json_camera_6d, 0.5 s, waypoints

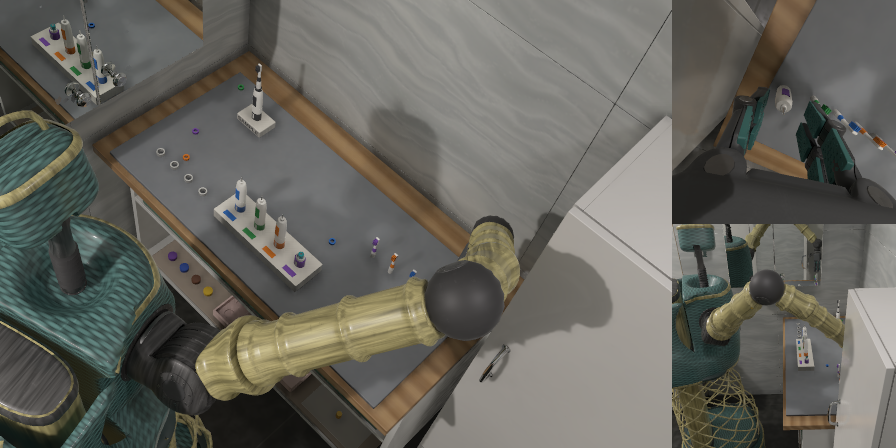R 288 153 1829, -12 55 83, -86 -48 19, 46. Base. Camera 1688, 13 -55 -82
{"arm": {"position": [0.288, 0.153, 1.829], "rotation": [-0.497, 0.687, -0.531, -0.859, -0.475, 0.189], "gripper": 0.046}, "base": [0.000, 0.000, 0.000]}

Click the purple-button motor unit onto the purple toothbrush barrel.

{"arm": {"position": [0.280, 0.192, 1.886], "rotation": [-0.490, 0.690, -0.533, -0.863, -0.470, 0.185], "gripper": 0.046}, "base": [0.000, 0.000, 0.000]}
